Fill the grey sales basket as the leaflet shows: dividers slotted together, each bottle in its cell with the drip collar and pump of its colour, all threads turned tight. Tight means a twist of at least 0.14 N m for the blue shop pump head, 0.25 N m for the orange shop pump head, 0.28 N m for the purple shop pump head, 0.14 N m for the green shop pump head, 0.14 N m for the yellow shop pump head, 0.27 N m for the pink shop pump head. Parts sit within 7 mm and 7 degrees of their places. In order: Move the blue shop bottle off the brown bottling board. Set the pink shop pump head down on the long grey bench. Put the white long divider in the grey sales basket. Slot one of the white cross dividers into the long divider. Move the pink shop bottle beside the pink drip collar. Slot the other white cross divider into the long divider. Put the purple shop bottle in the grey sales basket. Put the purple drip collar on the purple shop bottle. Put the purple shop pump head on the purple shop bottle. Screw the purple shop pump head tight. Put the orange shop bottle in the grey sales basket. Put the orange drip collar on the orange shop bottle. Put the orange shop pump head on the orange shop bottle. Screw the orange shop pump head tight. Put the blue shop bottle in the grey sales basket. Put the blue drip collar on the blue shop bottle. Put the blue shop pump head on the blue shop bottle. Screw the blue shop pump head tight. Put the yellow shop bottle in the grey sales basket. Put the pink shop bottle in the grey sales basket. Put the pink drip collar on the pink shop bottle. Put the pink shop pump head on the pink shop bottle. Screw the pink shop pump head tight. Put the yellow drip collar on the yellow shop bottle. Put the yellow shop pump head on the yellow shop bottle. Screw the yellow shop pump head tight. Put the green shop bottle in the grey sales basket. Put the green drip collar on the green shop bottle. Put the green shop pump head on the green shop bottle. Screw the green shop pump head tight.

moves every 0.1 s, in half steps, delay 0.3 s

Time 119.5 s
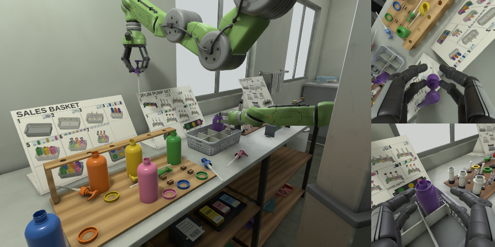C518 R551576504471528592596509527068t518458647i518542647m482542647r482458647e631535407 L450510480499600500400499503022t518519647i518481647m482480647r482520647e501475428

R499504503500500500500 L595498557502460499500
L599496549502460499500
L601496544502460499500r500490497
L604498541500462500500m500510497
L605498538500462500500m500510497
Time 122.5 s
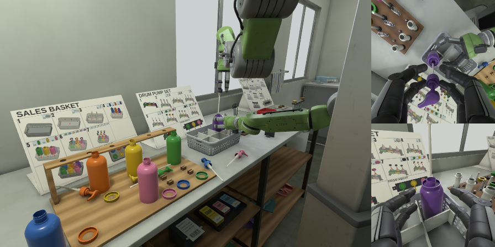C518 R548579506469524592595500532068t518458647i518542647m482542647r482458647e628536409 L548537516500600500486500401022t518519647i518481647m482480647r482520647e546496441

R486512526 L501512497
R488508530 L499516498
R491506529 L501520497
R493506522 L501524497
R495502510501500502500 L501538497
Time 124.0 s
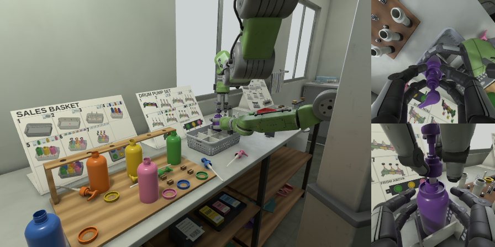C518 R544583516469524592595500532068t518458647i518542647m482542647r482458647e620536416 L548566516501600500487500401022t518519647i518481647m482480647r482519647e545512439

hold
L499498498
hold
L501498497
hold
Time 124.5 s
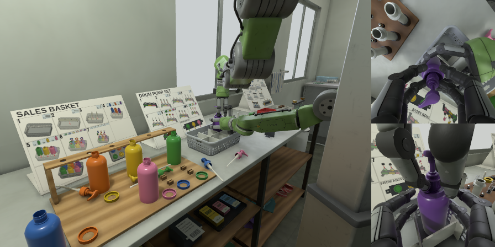C518 R544583516469524592595500532068t518458647i518542647m482542647r482458647e620536416 L548570516501600500487500401022t518519647i518481647m482480647r482519647e545514439

Rt500506500i500495500m500495500r500505500
Rt500511500i500489500m500489500r500511500
Rt500508500i500492500m500492500r500508500
Rt500508499i500487498m500487498r500513498
Rt500516495i500475492m500473492r500527492 Lr500485495
Rt500528490i500460484m500458483r500542483 Lm500515495
Rt500528489i500460483m500456482r500544482 L501498496500512500500e498490501
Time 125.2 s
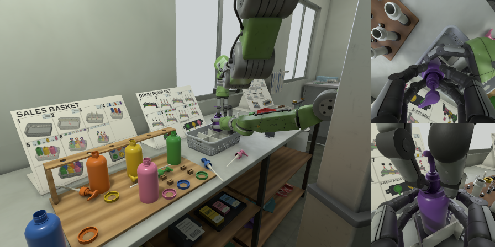C518 R544583516469524592595500532051t518467647i518534647m482536647r482464647e620536416 L548570516501600500487500401022t518519647i518481647m482480647r482519647e545514439

Rt500526491i500462485m500458484r500542484 L500498494500530500500
Rt500524492i500464487m500461486r500539486 L497500491500554500500r500485494
Rt500522493i500466488m500462487r500538487 L495500487500576500500
Ri500467488m500463487r500537487 L493498488500588500500
Rt499521494i500468489m500464488r500536488 L491498488500594500500
L490500489500594500500
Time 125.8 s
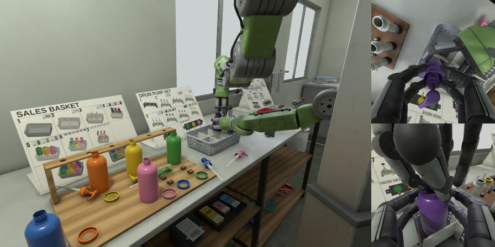C518 R544583516469524592595500532046t519469646i518532646m482535646r482465646e620535416 L547570514501600500451500413022t518519647i518481647m482481647r482519647e545513437

L488498491500594500500
Ri500469490 L487498494500594500500
Rm500465488 L486500497501594502500
Re499502503 L487498498501594502500e495480504
Rt500521494r500535488 L487498500500594500500r500486495
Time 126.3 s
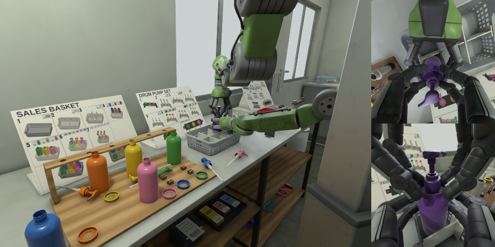C518 R544583516469524592595500532047t518469646i518532646m482535646r482465646e620535416 L544570512501600499401501484022t518519647i518481647m482480647r482519646e544511436

L486500503500594500500
L487500505501592502500m500516494
L490498508501592502500
L493498509501594502500m500517494
L493498511500594500500
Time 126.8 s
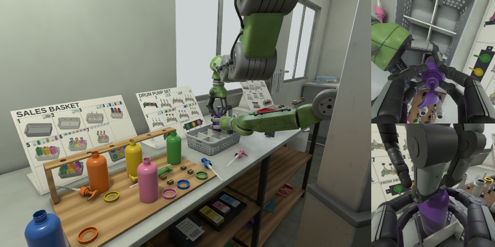C518 R544583516469524592595500532047t519469646i518531646m482534646r482465646e620536416 L541570513500600499426500567022t518519647i518481647m482480647r482519646e543506437

L495498510500594500500r500486496
L498500511501594502500
L500498513503592501500m500517494e500492513
L502500512502592499500e500502513
L506500511500594500500m500517494e500498513
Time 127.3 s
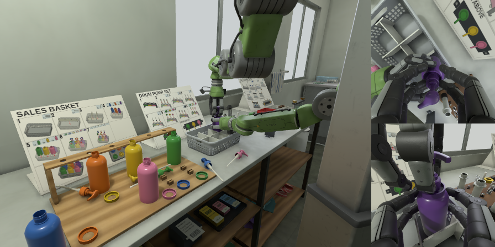C518 R544583516469524592595500532047t519469646i518531646m482534646r482465646e620536416 L539570517499600499506501600022t518519647i518481647m482480647r482519647e542502440

L508500510501594502500e504496511
L510500509503594501500m500517494e503500509
R503500497 L511500507502594499500r500485495e503496508
R503500497500500500500 L512500504500594500500e505500507
L513500502500594500500e504502505
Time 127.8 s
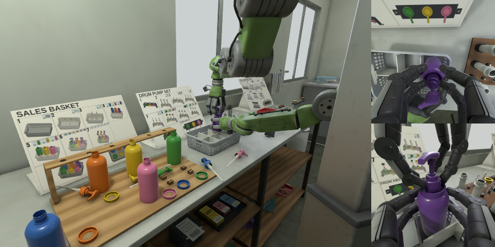C518 R544583516469524592595500532047t519469646i518531646m482534646r482465646e620536416 L541571520499600501581500558022t518519647i518481647m482481646r482520647e543501442

L513500500500594500500e505496502
L512500498500584500500e504492501
L510500498502564499500r500484494e504504499
Re500500500 L508500497502540499500e502514499
L505500496500518500500r500483494
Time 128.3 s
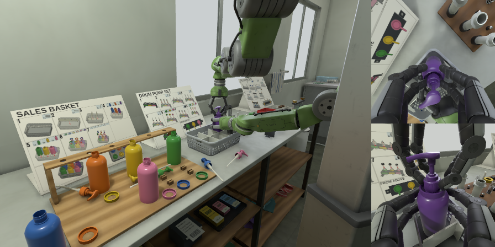C518 R544583516469524592595500532047t519469646i518531646m482534646r482465646e620536416 L544571521500600501597500476022t518519647i518481647m482482646r482521647e544500443

Ri500470490m500466489r500534489 Lm500515495
hold
Lr500482494
Lt500504500i500495500m500510496r500487495
L502498499m500509496
Lm500508496r500488495
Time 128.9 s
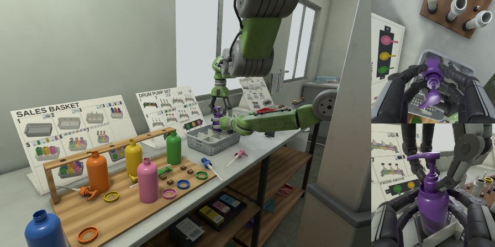C518 R544583516469524592595500532047t519469646i518532646m482534646r482465646e620536416 L545571520501600501591500458022t518519647i518481647m482482646r482521647e544502443

Lm500507497
Lm500506497r500489495
Lr500490496
L499490498m500505498r500491496
L499474498m500505498
Ri501470490m501466489r501535488 L499458492m500504498r500492497
L497442480r500493498
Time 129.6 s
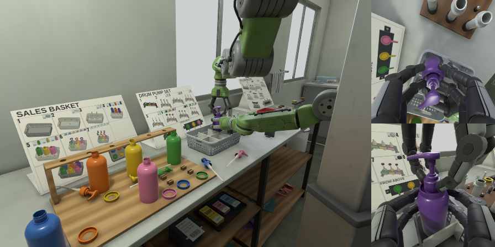C518 R544583516469524592595500532047t519469646i518532646m482534646r482465646e620536416 L545571520501600501591500458031t518523647i518476647m482480645r482520645e544502442

L494446472m500496502r500503502
L494450477m500495502r500507503
L496464482498488501500m500495502r500508503
L499486492498468501500
L501498497498444501500
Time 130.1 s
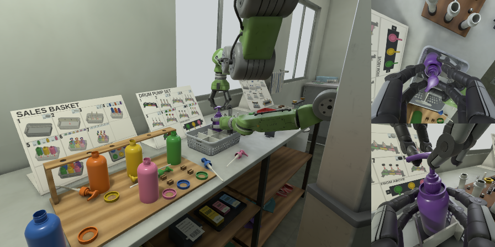C518 R544583516469524592595500532047t519469646i518532646m482535646r482465646e620536416 L544559517501600502591500458031t518523647i518476647m482481645r482516644e544499438

L501500497497420499500r500502500
L501500497499406498500
L501498497500402500500
L501498497500400500500
L501498497500402500500
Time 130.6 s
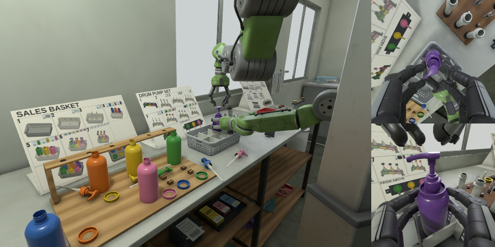C518 R544583516469524592595500532047t519469646i518532646m482535646r482465646e620536416 L544556515500600501600500507031t518523647i518476647m482476647r482523647e544501438

L501500497500402500500
L502500499501402497500
L502498499501402497500
L501498497499400498500
L501500497498400501500
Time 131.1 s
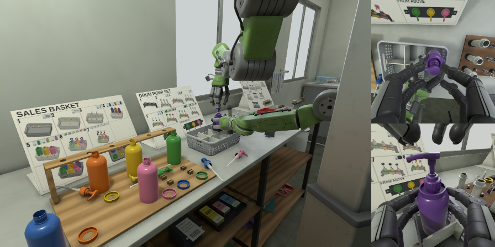C518 R544583516469524592595500532047t519469646i518532646m482535646r482465646e620536416 L544556515500600501553499585031t518523647i518476647m482476647r482524647e544506438

L499500498500402500500
L501498497499402498500
L501498497499402498500
L499498498500400500500
L501498497500400500500
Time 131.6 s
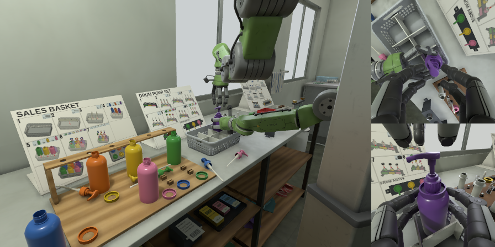C518 R544583516469524592595500532047t519469646i518532646m482535646r482465646e620536416 L544556515500600501462499593031t518523647i518476647m482476647r482524647e544509439

L501498497499402498500
L501500497499402498500
L499500498500412500500
L502498499500432500500
L501508497500458500500
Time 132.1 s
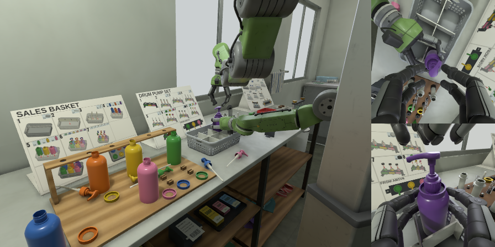C518 R544583516469524592595500532047t519469646i518532646m482535646r482465646e620536416 L544556515500600501403500523031t518523647i518476647m482476647r482524647e544513440

L501524497500482500500
Ri501470490m501466489r501535488 L501536497
Ri501470490m501466489r501535488 L501540497
Ri501470490m501466489r501535488 L501532497
Ri501470490m501466489r501535488
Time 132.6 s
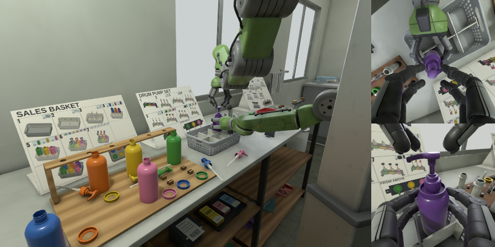C518 R544583516469524592595500532047t519469646i518532646m482535646r482465646e620536416 L544560515500600501402500479031t518523647i518476647m482476647r482524647e544516440

Ri501470490m501466489r501535488 Lt500501500
Ri501470490m501466489r501535488
Ri501470490m501466489r501535488
Ri501470490m501466489r501535488 L499500498500506500500t500494500i500506500m500506500r500495500
Ri501470490m501466489r501535488 L499500498500514500500
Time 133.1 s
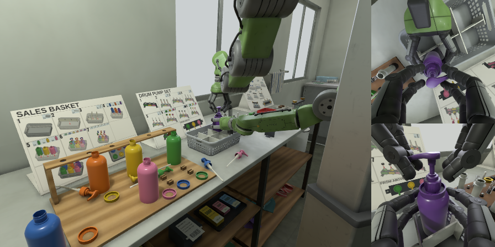C518 R544583516469524592595500532047t519469646i518532646m482535646r482465646e620536416 L544565515500600501402500479031t519524647i518476647m482476647r482524647e544517439

Ri501470490m501466489r501535488 L499498498500528500500i500506500m500506500r500495500
Rt499520494i501470490m501466490r501535489 L499498498500540500500t500494500i500506500m500506500r500495500
Ri501470490m501467490r501535489 L499498498500546500500t500494500i500506500m500506500r500495500
Ri501470490m501467490r501534489 L499498498500548500500t500494500i500506500m500506500r500495500
Ri501470490m501466490r501534489 L500498500502558499500t500493499i500506499m500506499r500495500
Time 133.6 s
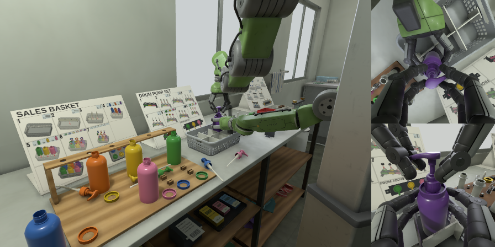C518 R544583516469524592595500532047t519469646i518532646m482535646r482465646e620536416 L544565515500600501400500499020t519518647i518483647m482483647r482518647e544517439

Ri501470490m501466490r501534489 L498500501499574498500t500492499i500506500m500506500r500495500
Ri501470490m501466490r501534489 L498500501500586500500t499492499i500506500m500506500r500495500
Ri501470490m501466489r501534489 L501500502500592500500t499493499i500505500m500505500r500495500
Ri501470490m501466489r501534488 L500500500500592500500t499495500i500505500m500500499r500495500
Ri501470490m501466489r501534488 L498498501500590500500r500494500
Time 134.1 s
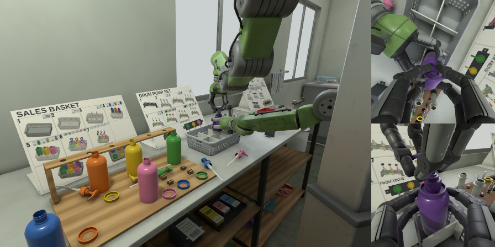C518 R544583516469524592595501532047t518469646i518532646m482535646r482465646e620536416 L543565516501600501418500558002t519509647i518491647m482491647r482511647e543515439

Ri501470490m501466489r501535488 L499498503500590500500t500489495i500517492m500516493r500485493
Ri501470490m501466489r501535488 L501500502500590500500t500478487i500532479m500533481r500471481
Ri501470490m501466489r501534488 L501500502500590500500t500470479i500542467m500543469r500462470
Ri501470490m501466489r501534488 L503500501500592500500t500472480i500541468m500541470r500463471
Ri501470490m501466489r501534489 L503498501502592499500t500472481r500463472
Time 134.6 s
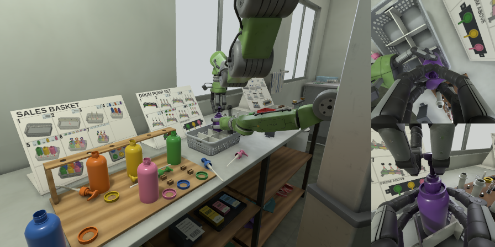C518 R544583516469524592595500532047t518469646i518532646m482535646r482465646e620536416 L542565516501600499491501600000t518505647i518495647m482494646r482504646e543512440

Ri501470490m501466489r501535489 L503498501502590499500
Ri501470490m501466489r501535488 L503498501500590500500t500473482i500541469
Ri501470490m501466489r501535488 L504498501500590500500
Ri501470490m501466489r501535488 L504498501500590500500
Ri501470490m501466489r501534488 L504500499500592500500
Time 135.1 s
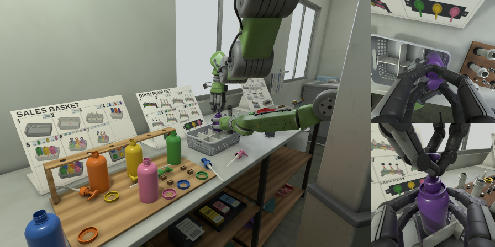C518 R544583516469524592595500532047t518469646i518532646m482535646r482465646e620536416 L543565517501600499564500577000t518504646i518495647m482496646r482505646e543509441

Ri501470490m501466489r501534488 L506500498500580500500t500475484i500538472m500536474r500466475
Ri501470490m501466489r501535488 L505500496500562500500t500480488i500533478m500531480r500470481e502488499
Ri501470490m501466489r501535488 L503500497500540500500t499477486i500537475m500533477r500466477
Ri501471491m501466490r501534489 L501502497500518500500t499475483i500540470m500536473r500462472
R498500501i501471491m501466490r501534489 Lt499474482i500542468m500537471r500460470
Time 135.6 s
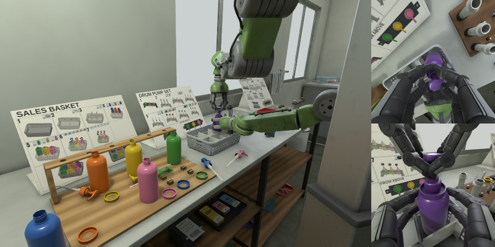C518 R544583516470524592595500531047t518469646i518531646m482535646r482465646e620536416 L544565518500600499600500503000t519503645i518494647m482498645r482507646e544505441

Ri501471491m501466490r501535489
Ri501471491m501467490r501535488
Ri501471491m501467490r501535488 L501502496501492502500t499478486i500538473m500532476r500464475
Ri501471491m501466490r501535488 L501502496501476502500t499493494i500519487m500514490r500481488
Ri501471490m501466489r501535488 L499502496500454500500t499512500i500495497m500490499r500505498
Ri501471490m501466489r501535488 L499502496500432500500t499518501i500485499m500482501r500514500
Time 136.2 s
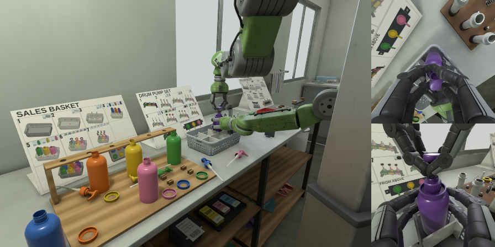C518 R544583516470524592595500531047t518469646i518531646m482535646r482465646e620536416 L544565518500600499600500496000t520502645i518494647m482498645r482507646e544504442

Ri501471490m501466489r501535488 L499500496500430500500t499519502i500485501m500483502
Ri501471490m501466489r501535488 L499498496500444500500t499515502
Ri501471490m501466489r501535488 L497498497501464502500t500506501i500495501
Ri501471490m501466489r501535488 L499498498501484502500t500499500
Ri501471490m501466489r501535488 L501488497500496500500t500496500
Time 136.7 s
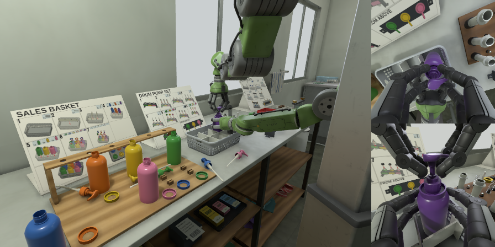C518 R544583516469524592595500532047t518469646i518531646m482535646r482465646e620536416 L543566518501600499589500545023t518521646i518482646m482482646r482518646e543507441

Ri501471490m501466489r501535488 L501472497
Ri501471490m501466489r501535488 L501462497
Ri501471490m501466489r501535488 L501456497
Ri501471490m501466489r501535488 L501462497
L499480498
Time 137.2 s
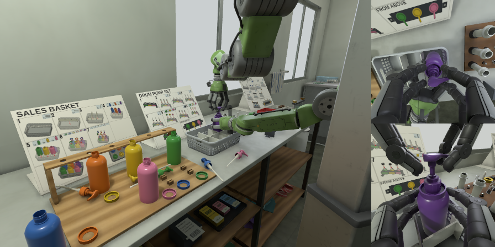C518 R544583516469524592595500532047t518469646i518531646m482535646r482465646e620536416 L543562517500600499583500555026t518521647i518479646m482479646r482521646e543505441

hold
hold
hold
R499500498500504500500
R499500498500510500500
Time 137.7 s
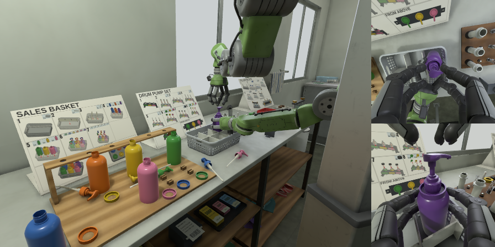C518 R544583516469524592595500532047t518469646i518531646m482535646r482465646e620536416 L543556517500600499583500555026t518521647i518479646m482479646r482521646e543503441

R499500496500512500500
R499500496500514500500
R499500498500512500500
R499498498500508500500
hold
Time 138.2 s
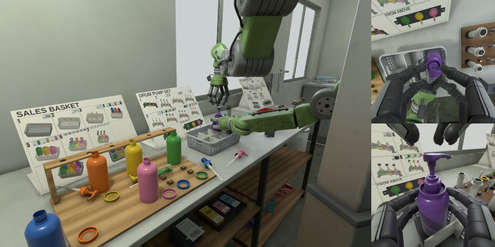C518 R544583516476524594597500525047t518469646i518531646m482535646r482465646e616535417 L543556517500600499583500555026t518521647i518479646m482479646r482521646e543503441

hold
Rt500515496i501477494m501474494r501527493
Rt500505499i500492499m500491499r500510499
Rt500499500i500501500m500501500r500499500
Rt500499500i500501500m500501500r500499500
Rt500498500i500501500m500501500r500498500
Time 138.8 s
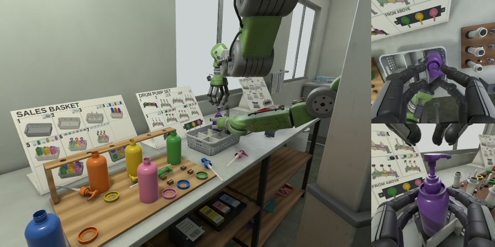C518 R544583516480525595598500520048t518468646i518532646m482536646r482465647e615534418 L543556518500600499583500555026t518521647i518479646m482479646r482521646e543503441

Rt500498500i500501500m500501500r500498500
Rt500494500i500506500m500505500r500495500
Rt500491500i500509500m500508500r500494500
Rt500493500m500505500r500496500
Ri500504500m500501500r500499500
R502498495 L499496498503498501500
R506494475t500500501 L478488499511496502500
R511484455 L456480501521492505500
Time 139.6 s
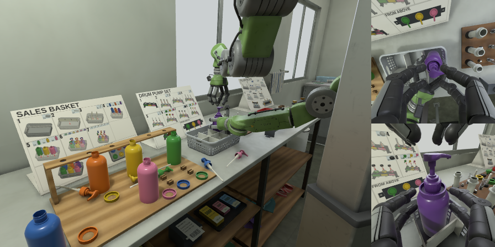C518 R544583516480524595598500520068t518458646i518542647m482543646r482458647e615534418 L543556518500600499583500555026t518521647i518479646m482479646r482521646e543503441

R520470448 L430470502532488507500
R527454456 L413462502543484508500
R538432486 L405458502548482508500
R547414517 L402458506548482508500
R552408532 L403460508546482511500
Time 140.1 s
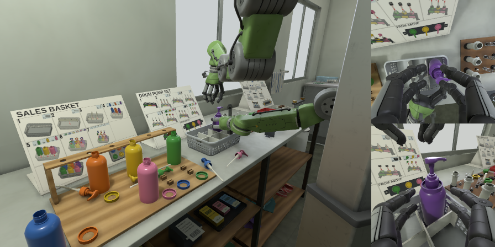C518 R547579507480525595598500520068t518458647i518542647m482542646r482458647e623535411 L531551519496598518579492561026t518521647i518479646m482479646r482521646e539511431

R556410537503502501500 L403462509546482511500
R560414538503508501500 L407462508546482509500
R563418539502514499500 L415464505544484510500
R568424541500524500500 L433472503535488509500
R571434544500532500500 L456482501524492506500
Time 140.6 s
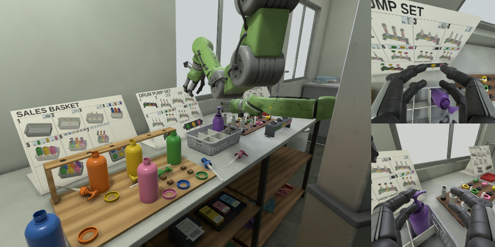C518 R561556513481524595598500520068t518458647i518542647m482542646r482458647e634529406 L503539523482580557570470565026t518521647i518479646m482479646r482521646e532522418

R572442546500534500500 L477490502512496504500
R570450545500532500500 L494498502504498501500
R555462535502524499500
R538474522502518499500
R520486510
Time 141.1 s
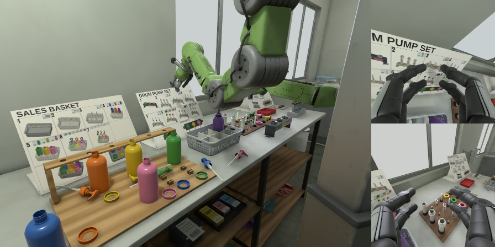C518 R580537525504525597600500496068t518458647i518542647m482542646r482458647e631524410 L489533524473564572566458562026t518521647i518479646m482479646r482521646e531526414

hold
hold
hold
hold
hold
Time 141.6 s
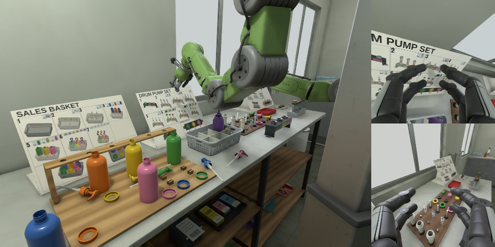C518 R587533530514524596599500485068t518458647i518542647m482542646r482458647e630523412 L490533524473564572566458562026t518521647i518479646m482479646r482521646e531526414

hold
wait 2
R501502497 L501502497
R501514497e499516503 L502514499e500510500
R501528497e498530501 L502530499e500524500
R501542497e500536500 L502542499e501536497
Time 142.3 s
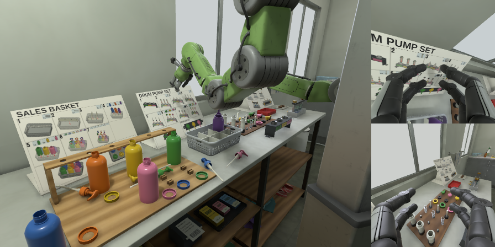C518 R587533530514524596599500485068t518458647i518542647m482542646r482458647e630523412 L490534524473564572566458562026t518521647i518479646m482479646r482521646e531526414

R502540499e498536501 L501540497e500536500
R504536499e498536501 L501536497e500536500
R503534497e498536501 L501534497e500536500
R501532497e499534503 L501530497e499534503
R501532497e499534503 L501532497e501534502
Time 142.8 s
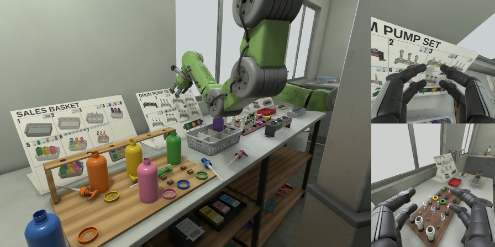C518 R587543530514524596599500485068t518458647i518542647m482542646r482458647e630533412 L490544524473564572566458562026t518521647i518479646m482479646r482521646e531535413

R501532497e499534503 L501534497e501534502
R501532497e499534503 L501532497e501534502
R502532499e499534503 L502530499e499534503
R502534499e499534503 L502532499e501534502
R501528497e499532503 L503526497e499532503
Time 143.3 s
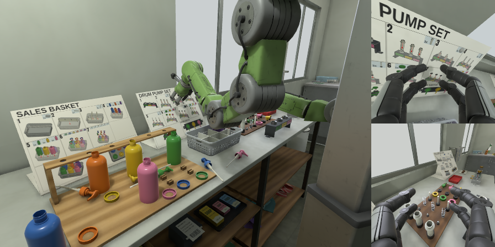C518 R587553530514524596599500485068t518458647i518542647m482542646r482458647e630542412 L490554524473564572566458562026t518521647i518479646m482479646r482521646e531545413

R501514497e499526503 L501514497e499524504
hold
hold
hold
hold
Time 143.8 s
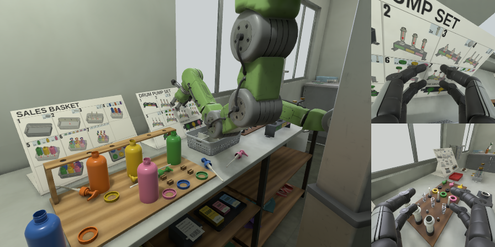C518 R587558530514524596599500485068t518458647i518542647m482542646r482458647e630549412 L490559524473564572566458562026t518521647i518479646m482479646r482521646e531552414

L486488486502494493500t500501500i500499500m500499500r500501500
L468476471503484484500t500507500i500493500m500493500r500507500
L454478455504474475500t500513500i500488500m500487500r500512500
L443488442505466468500t500516500i500483500m500483500r500517500
L435494432509460465500t500513500i500486500m500486500r500514500
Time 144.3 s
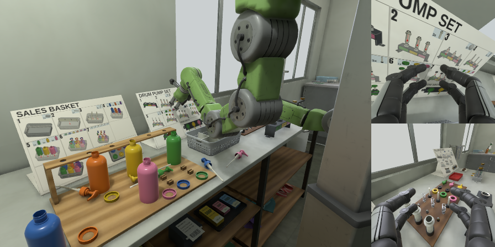C518 R587558530514524596599500485068t518458647i518542647m482542646r482458647e630549412 L486557522473565571560453565029t518523647i518478646m482478646r482522646e529551413

R501498497 L430496425508458463500
L430498423506458464500
L429498422506458464500
L433500420507458461500
L436498417507456461500
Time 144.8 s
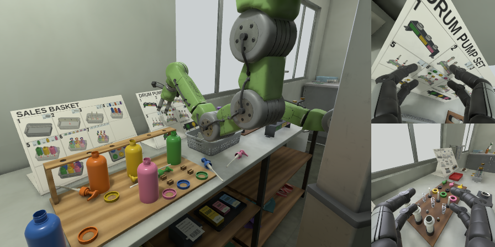C518 R587558529514524596599500485068t518458647i518542647m482542646r482458647e630549412 L468555503470570565515436575063t518540647i518461646m482461646r482539646e524551407

L439498414509456465500
L444498410507456468500
L449498408505454468500
L453496406506454470500
L459496404508454469500
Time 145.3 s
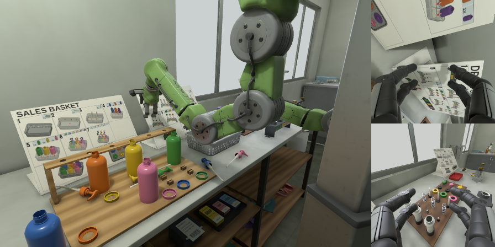C518 R587558530514524596599500485068t518458647i518542647m482542646r482458647e630549412 L450556480471575559461434564064t518540647i518460646m482460646r482540646e518551401

L462498401508454469500
L466498400506454470500
L469498398508452469500
L476498398509452471500
L481498396508452474500
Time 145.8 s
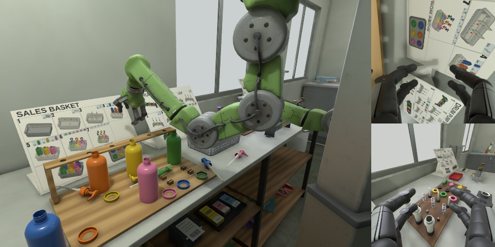C518 R587558530514524596599500485068t518458647i518542647m482542646r482458647e630549412 L439556456469579553424446537064t518540647i518460646m482460646r482540646e515550395

L485498395506452475500
L490498395508450474500
L492500396508450474500
L492504396508450474500
L495520400508450476500
